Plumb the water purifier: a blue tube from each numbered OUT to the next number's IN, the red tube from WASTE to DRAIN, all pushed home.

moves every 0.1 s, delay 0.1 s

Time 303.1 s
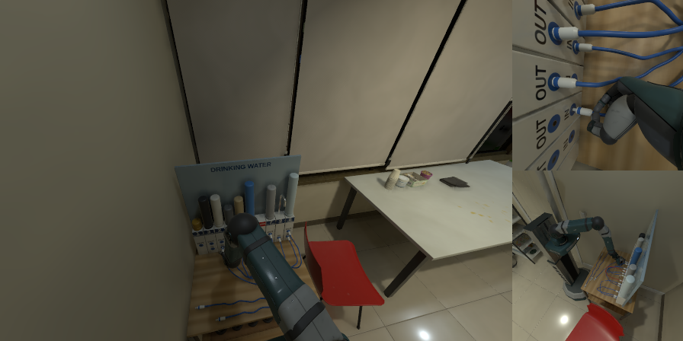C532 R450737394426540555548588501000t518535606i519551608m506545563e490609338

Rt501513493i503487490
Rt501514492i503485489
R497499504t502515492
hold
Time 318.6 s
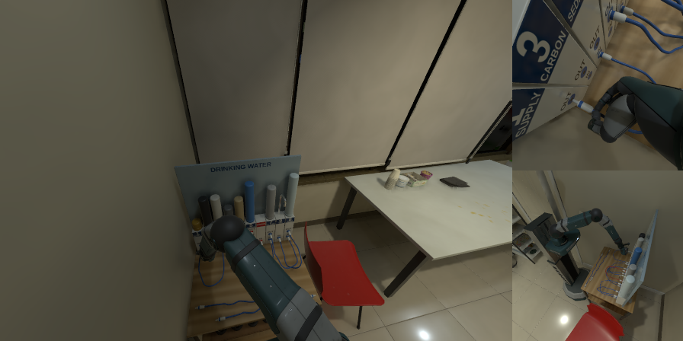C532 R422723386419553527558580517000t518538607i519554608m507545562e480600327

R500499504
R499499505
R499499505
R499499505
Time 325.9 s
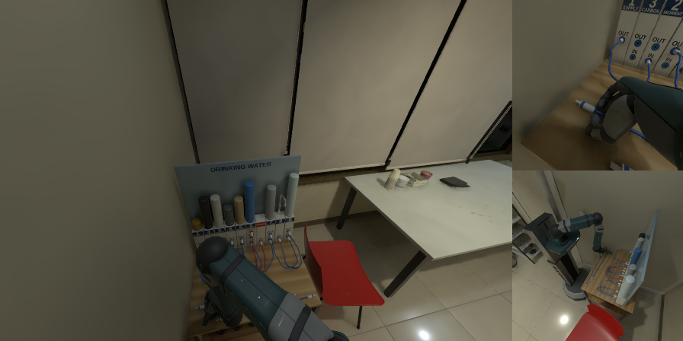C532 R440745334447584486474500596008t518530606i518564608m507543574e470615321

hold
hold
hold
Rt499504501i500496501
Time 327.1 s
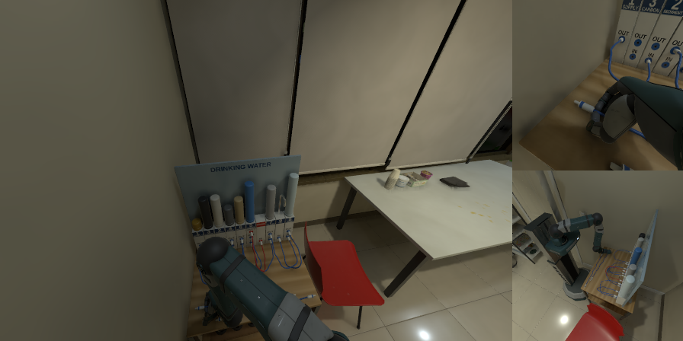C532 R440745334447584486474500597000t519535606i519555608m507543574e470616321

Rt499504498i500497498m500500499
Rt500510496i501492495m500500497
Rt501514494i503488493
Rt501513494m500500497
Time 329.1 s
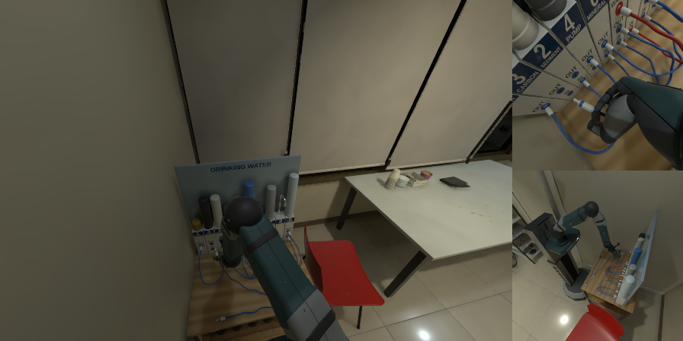C532 R449713378419555520558569543000t518537606i519552608m507545563e493583328

R504525515492516504500t501515491
R502525509495510502500
R501517508497505501500t500512494i502489493m500501499
R499508509499503501500t500507496i501493496
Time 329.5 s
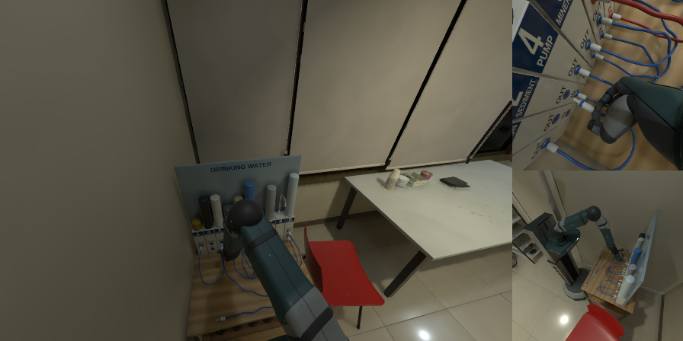C532 R451720386422554533561577518000t518537606i519552608m507545563e492591333

hold
R500500502500500500500
hold
hold
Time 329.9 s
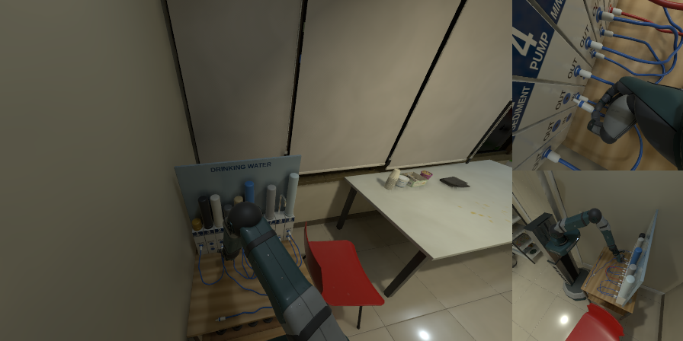C532 R451724389423554535561578515000t518536607i519552608m507546562e492593334

R500500502500499499500
R500500503500498498500
R500500503499497497500
R500500504499496497500
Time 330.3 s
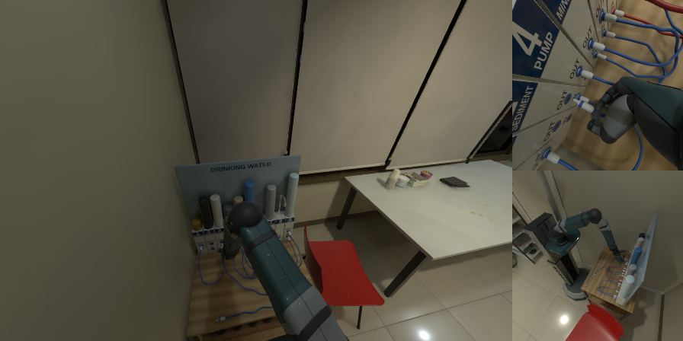C532 R451724390424555533562577516000t518536607i519552608m507546562e492594334

R500499504499495497500
R500500504499495496500t500509495i502491495
R500500504499496497500t500510495i502490494
R499499504t501512494i503489493
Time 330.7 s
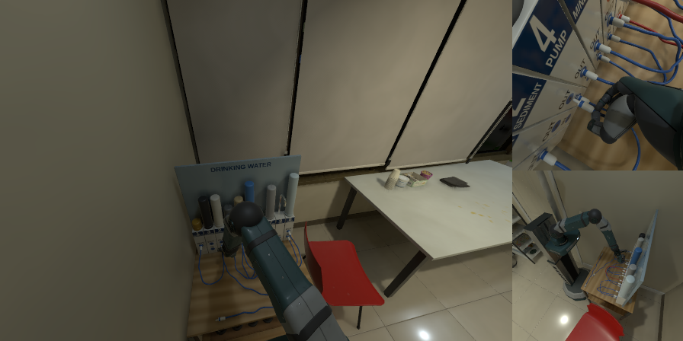C532 R451724391425560527565574518000t518536607i519552608m507546562e493594335

R499499504500498499500t501513493i503488492
R498500504t501515492i503486491
R498500505t501515491i503486490
R497499506
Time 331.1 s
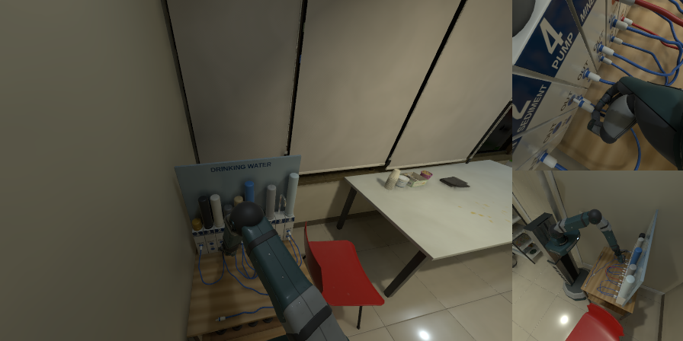C532 R451724392425561526566573519000t518537607i519552608m507546562e493594335

R496499506
R495499507
R495499509
R494498510
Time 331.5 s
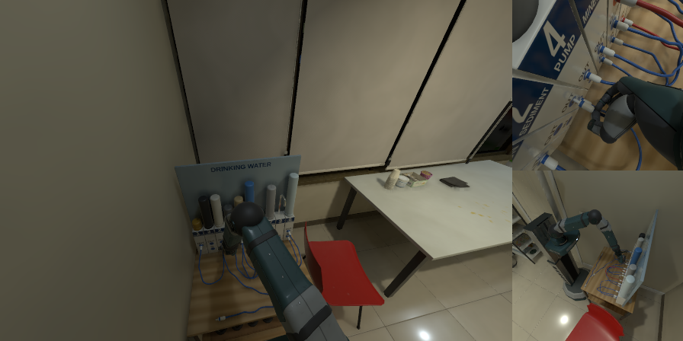C532 R451724393425561526566573518000t518537606i519552608m507546562e493595336

hold
R493498510501499500500
hold
hold
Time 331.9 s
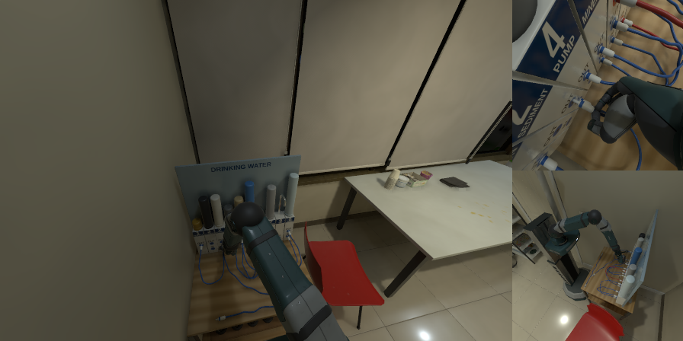C532 R452724394425561526566573518000t518537606i519552608m507546562e493595337

hold
hold
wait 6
R492497508500500501500
R492498505500501501500
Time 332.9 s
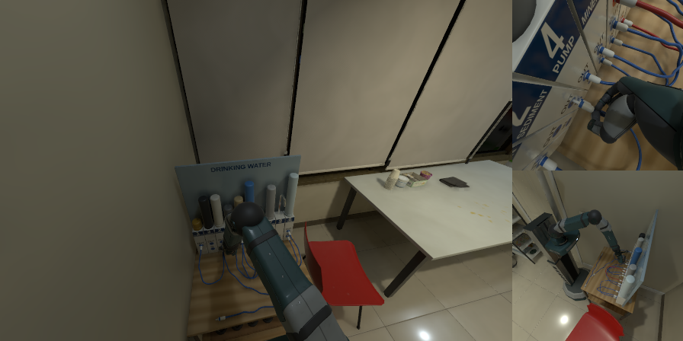C532 R452725394425561526566573518000t518537606i519552608m507546562e494595337

R493499502499501501500
R494500499499501500500
R495500497499501500500
R496500496499501500500
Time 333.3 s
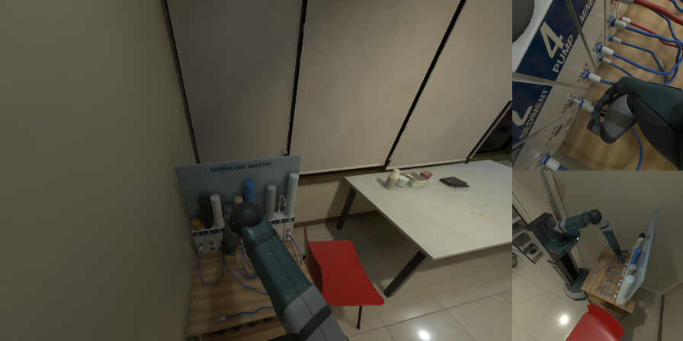C532 R451724393425561528566574515000t518537606i519552608m507546562e493595335

hold
Rt501513493i503487492
Rt500512494i502489493
R500500499500500500500t500508496i501492496
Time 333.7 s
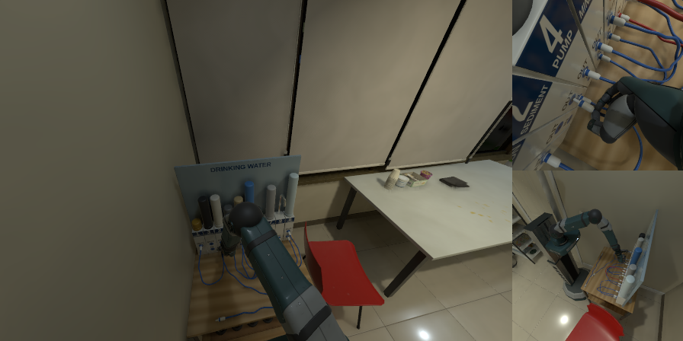C532 R450724391426561528566574514000t518537607i519552608m507546562e492594334

Rt500507496
hold
hold
hold
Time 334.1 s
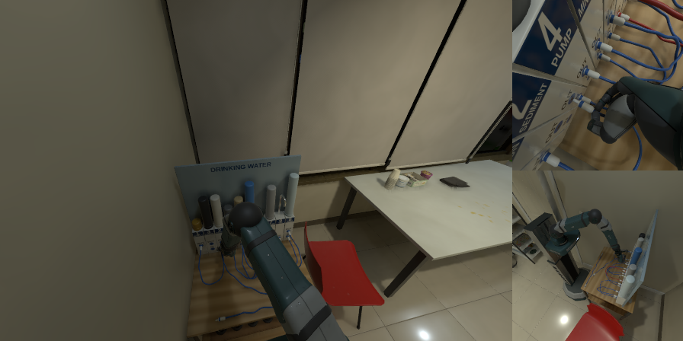C532 R450724391426561527566574514000t518536607i519552608m507546562e492594334

hold
R501500500501499500500
R501500501501498500500
R501500501501497500500t500508496
R501500501501498500500
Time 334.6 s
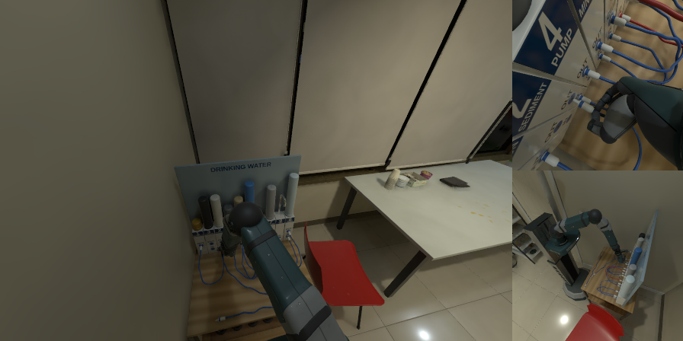C532 R450724391425561527566574516000t518536607i519552608m507546562e493594335

R501500500501498500500t500509495i502492495
R500500501t500510495i502491494
R499500503t501512494i502489493
R498499505t500513493i501488492
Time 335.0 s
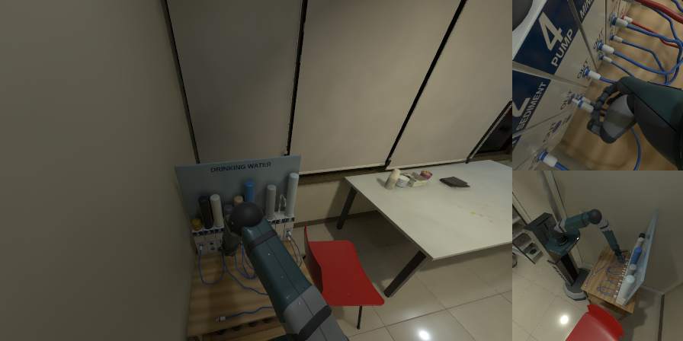C532 R451724392425561526566573518000t519537607i520552608m507546562e493594335

R498500505t501514492i503487491
R498500504t501515491i503486490
hold
R497499503500499500500
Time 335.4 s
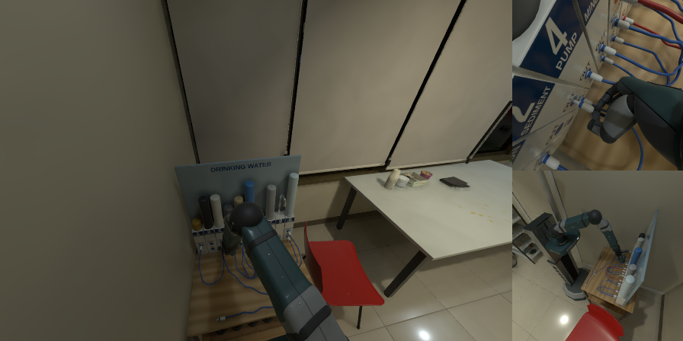C532 R451724393425561526566573518000t518537607i519552608m507546562e493595336

hold
hold
R496498506498501499500
R494496509495503499500
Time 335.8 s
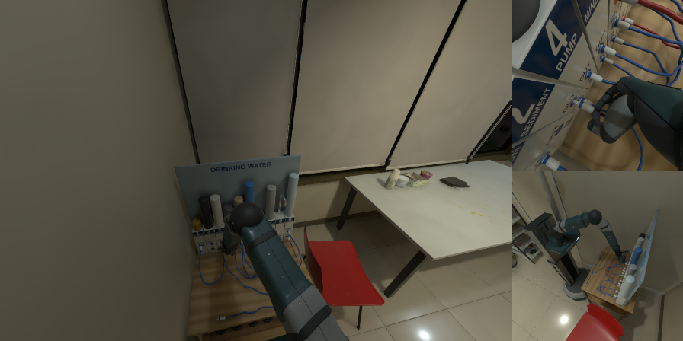C532 R451724393425561526566573517000t518537607i519552608m507546562e493595336

R492496512496503499500
R492496515
R493496516
R492496518
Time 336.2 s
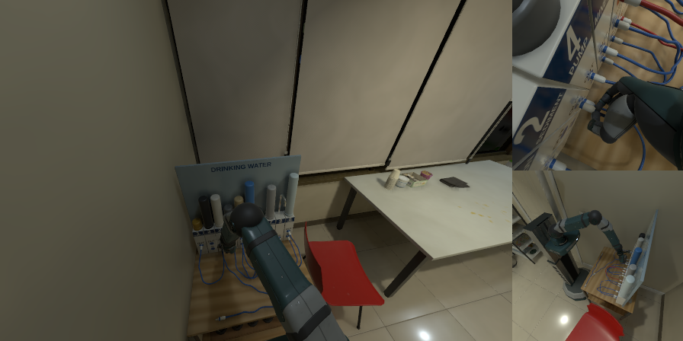C532 R450724396428564526568573510000t518537607i519552608m507546562e493596337

R492496517
R494496513
R498498505t502515491
R502500497
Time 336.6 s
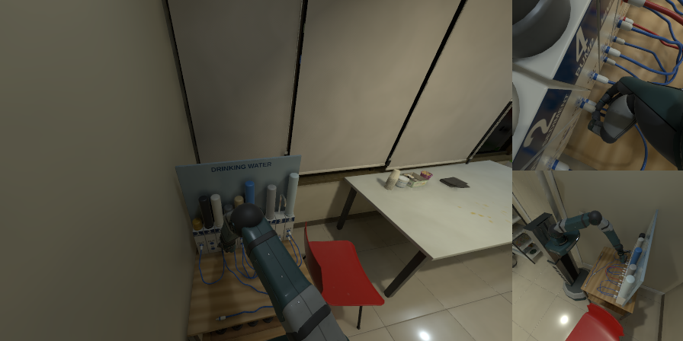C532 R450724397428564526568573510000t518537607i519553609m507546562e493597337

R502500496
R500500497500499500500
Ri503485489
R499500498
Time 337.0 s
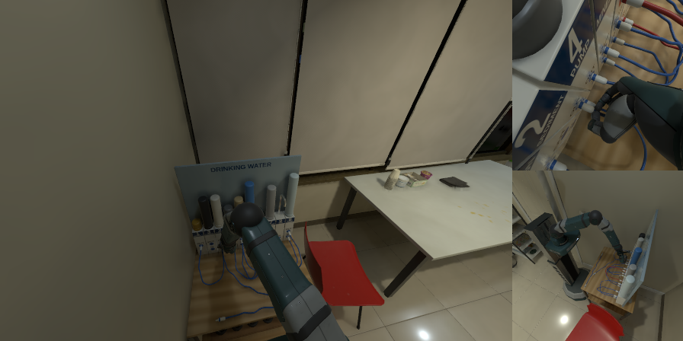C532 R450724395427563526567573512000t518537607i519552609m507546562e494596336

hold
hold
hold
Rt501513492i502489491m500499502
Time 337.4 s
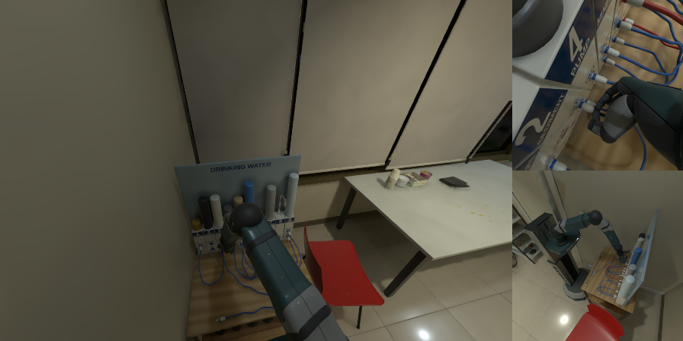C532 R450724395427563526567573512000t518537607i519552609m507546562e493596335

Rt500504496i500499496m500498506
Rt500495500i499509499m499499507
Rt499493500i498511500m499498508
Rt499492501i498511500m500500506
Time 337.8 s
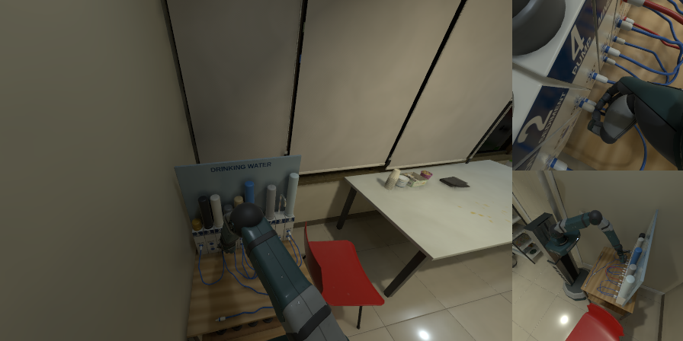C532 R450724395427563526567573512000t518536606i519556607m506544568e493596335

Rt500495500i499509500m500500505
R502500498t500499500i499507500
hold
hold
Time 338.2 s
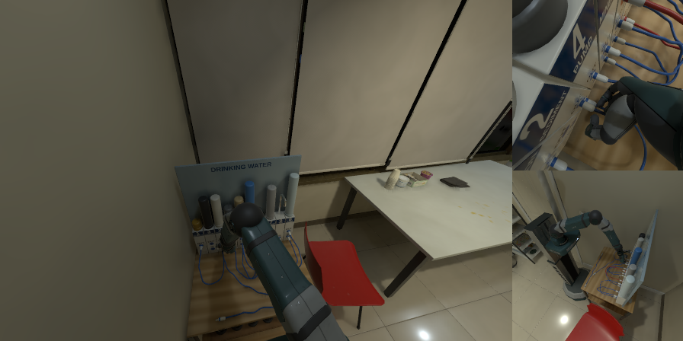C532 R450724395427563526567573513009t517530606i518565607m506544574e493596335

hold
R504498497i499502501
R506493495
R508485492500500499500i499501501
R511477491500497498500
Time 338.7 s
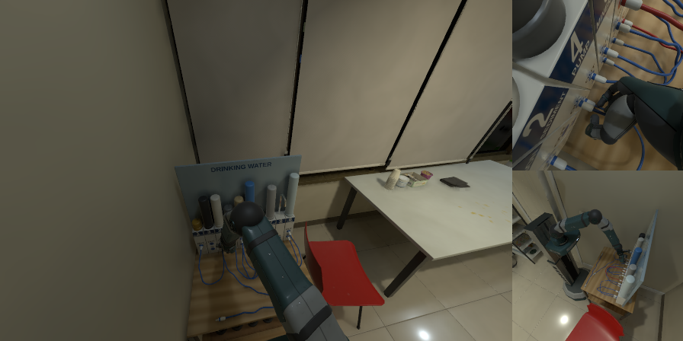C532 R451722394427563526567573512009t517530606i517566608m506544574e494594335

R512475491499488494500i499500500
R513479491498477490500i499499500
R516486489497468487500i500498500
R519493486495461486500
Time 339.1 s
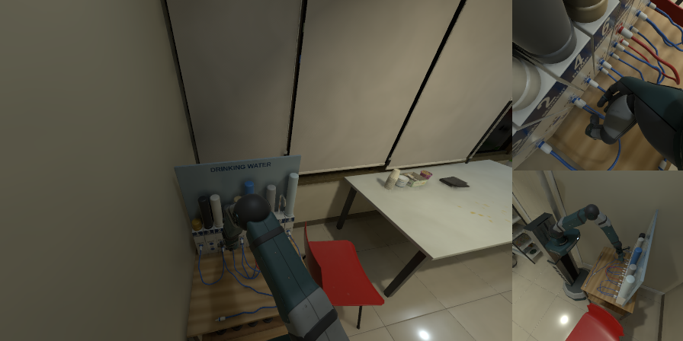C532 R455713390430571507570566528009t517530606i517566608m506544574e497585333

R520496484494458486500
R521496484493456488500i500499499
R521497484491456490500
R521498484490456492500
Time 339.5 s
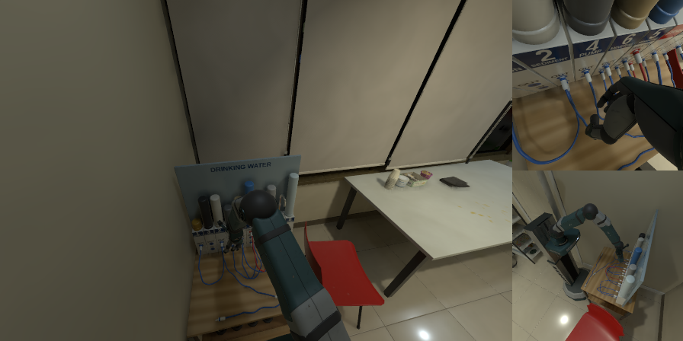C532 R465712381455581463553558562008t517530606i518564608m506544574e501582333

R520498484490456494500
R520498484489456496500
R520498484488456498500
R519498484487456500500
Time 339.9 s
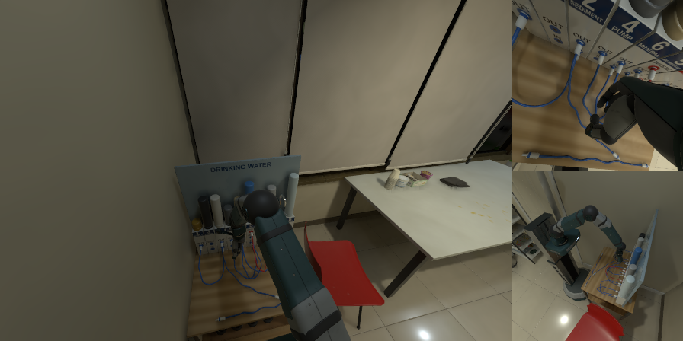C532 R476711373496575434512566574008t517530606i518564608m506544574e503584335

R519499484486456501500
R520499484485457503500
R520498484485457505500
R519498484485458507500
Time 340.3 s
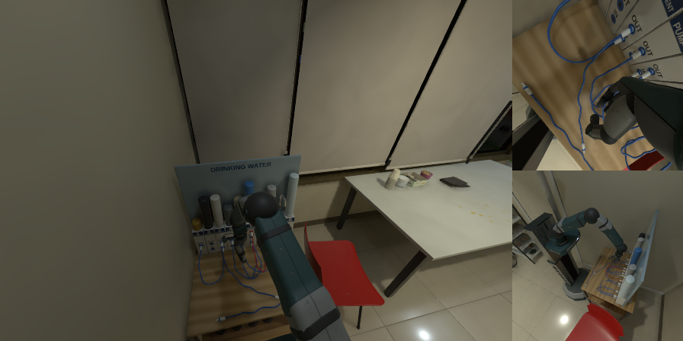C532 R486709366539561432467579552008t517530606i518564608m506544574e503587337

R518499484483458508500
R518499483482459509500
R518502483482460511500
R518506483481460513500
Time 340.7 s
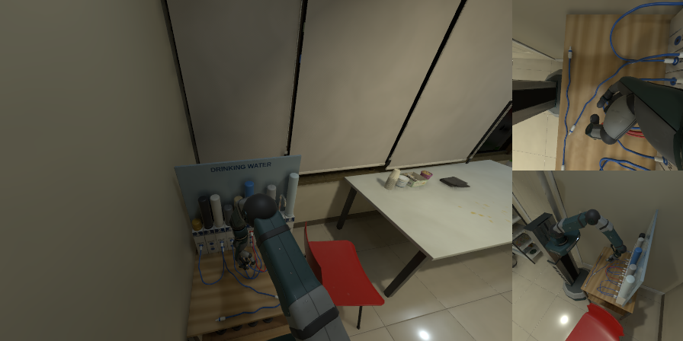C532 R495709360569554452439579501008t517530606i518564608m506544574e502589338

R518510483480461514500
R518513484480463516500
R519514484479464517500
R519513483478465519500
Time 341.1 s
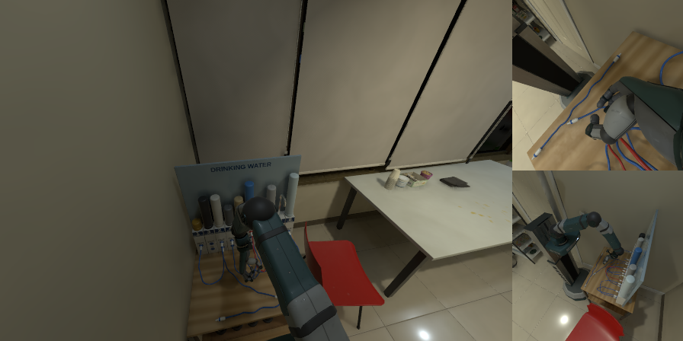C532 R503714353577560478439557444008t517530606i518564608m506544574e502593339

R517513484479468519500
R515512485481472519500
R513511487483477517500
R511509490485482514500
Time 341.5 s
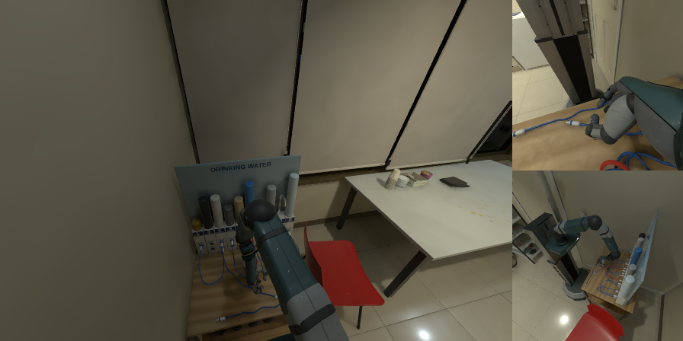C532 R510720347564576490462520410008t517530606i518564608m506544574e502598341

R508508494489487511500
R505507496492491508500
R502504498496495505500
hold
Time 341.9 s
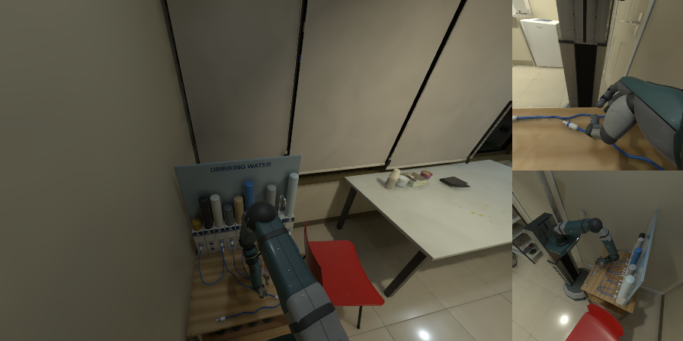C532 R513723345554583488476502403008t517530606i518564608m506544574e504602343

R500500499
hold
hold
R502505500
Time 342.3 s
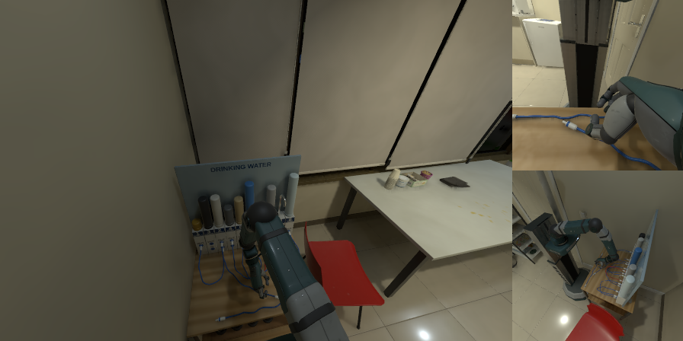C532 R513723344553584488478500402008t517530606i518564608m506544574e504602343

R506512500500501501500
R509518500500502501500
R511521500500502502500
R512523499500502502500
